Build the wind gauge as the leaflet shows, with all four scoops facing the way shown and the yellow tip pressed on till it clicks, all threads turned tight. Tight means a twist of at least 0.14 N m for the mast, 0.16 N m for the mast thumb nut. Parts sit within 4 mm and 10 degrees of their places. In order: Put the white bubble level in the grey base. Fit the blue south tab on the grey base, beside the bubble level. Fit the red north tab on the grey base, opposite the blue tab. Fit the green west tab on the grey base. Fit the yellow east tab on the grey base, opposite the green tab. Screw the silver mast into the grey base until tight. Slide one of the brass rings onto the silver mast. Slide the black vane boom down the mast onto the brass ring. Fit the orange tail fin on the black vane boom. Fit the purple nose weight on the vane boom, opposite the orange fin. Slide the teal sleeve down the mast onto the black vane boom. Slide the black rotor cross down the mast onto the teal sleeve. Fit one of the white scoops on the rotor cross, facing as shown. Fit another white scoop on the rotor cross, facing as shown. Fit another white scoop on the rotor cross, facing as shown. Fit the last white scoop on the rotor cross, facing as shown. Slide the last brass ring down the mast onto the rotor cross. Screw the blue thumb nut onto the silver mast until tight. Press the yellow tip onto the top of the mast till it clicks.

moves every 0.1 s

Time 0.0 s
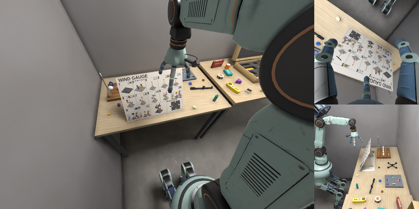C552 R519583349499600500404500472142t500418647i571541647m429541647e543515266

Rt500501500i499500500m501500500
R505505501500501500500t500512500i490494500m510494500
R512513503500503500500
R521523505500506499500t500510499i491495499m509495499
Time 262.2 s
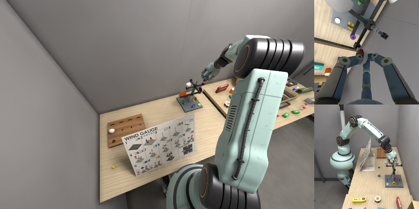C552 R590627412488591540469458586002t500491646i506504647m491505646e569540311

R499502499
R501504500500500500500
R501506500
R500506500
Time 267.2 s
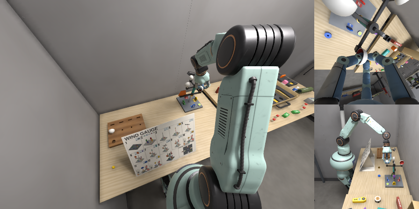C552 R582632389541590515585457531009t500487647i509506647m488506646e551532305

Rt500483499m487508500
Rt500489500m491506501
hold
Ri502501500
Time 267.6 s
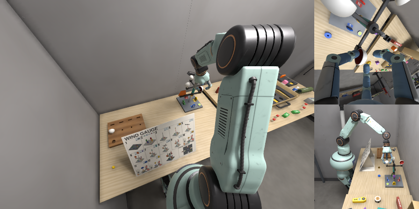C552 R582632389541590515585457531039t500472646i523514646m476513646e551532305

R499498500
R495490498
R490480496
R486474496499496499500
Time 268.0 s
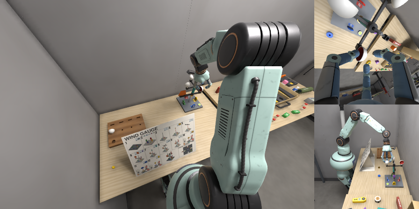C552 R580627388541590515585457531041t500472647i524514646m475514647e549530302

R481473496497491498500
R468480494493481498500
R455489492489471498500
R444498489486465498500
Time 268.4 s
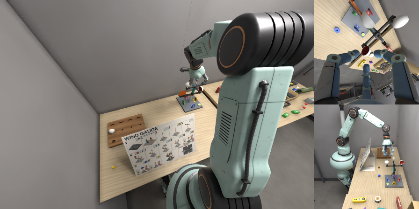C552 R566618386539590518571458557041t500472647i524514646m475514647e545525296

R440506487485462498500
R440510486484460499500
R441513484483459499500
R442515483484458499500
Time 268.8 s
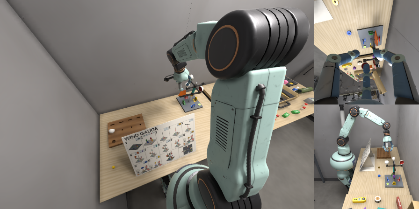C552 R540622379531593517523475594041t500472647i524514646m475514647e537524293

R442516481484457500500
R443516479483457500500
R443517478483456500500
R445518478484456501500
